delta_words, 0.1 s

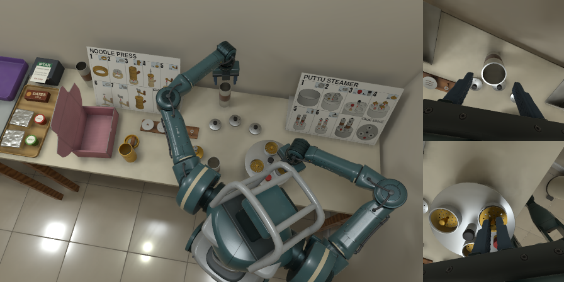R 293 1229 386, -1 100 0, 50 1 -86, 11. L 56 1201 773, 2 100 0, 100 -2 1, 72. Base. Camera 1395, 0 93 38, 100 0 0

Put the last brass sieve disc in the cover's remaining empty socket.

R left 1 down 2 close 11 L right 0 B500500500
